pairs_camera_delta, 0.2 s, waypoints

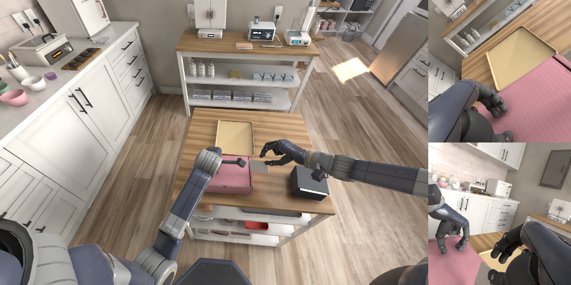R 194 60 652, -61 40 69, -44 -89 13, 15, tips 15 31 125, 24 61 125, 6 61 125, -10 40 66, -21 39 59. L 12 99 737, 4 62 79, -5 79 -61, 28, tips 15 -25 124, 24 -68 126, 6 -67 125, -10 -40 66, -21 -39 59. Base. Head 4 50. Camera 1511, 0 -64 -77

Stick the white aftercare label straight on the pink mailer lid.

R: position x=+0 y=+0 z=+0 grip=-1 thumb thumb_x=+0 thumb_y=+1 thumb_z=-1 index index_x=+0 index_y=+0 index_z=+0 ring ring_x=+0 ring_y=+0 ring_z=+0 little little_x=-1 little_y=+0 little_z=+0 | L: position x=-1 y=-2 z=-4 rotation rx=-1.1 ry=+0.3 rz=-0.3 grip=+11 thumb thumb_x=-1 thumb_y=+8 thumb_z=+1 index index_x=-1 index_y=-1 index_z=+0 middle middle_x=+0 middle_y=-4 middle_z=+2 ring ring_x=+0 ring_y=+0 ring_z=+0 little little_x=+0 little_y=+0 little_z=+0 | base forward=+0 left=+0 turn_left=+0.0 | head pan=-0.1 tilt=+0.0
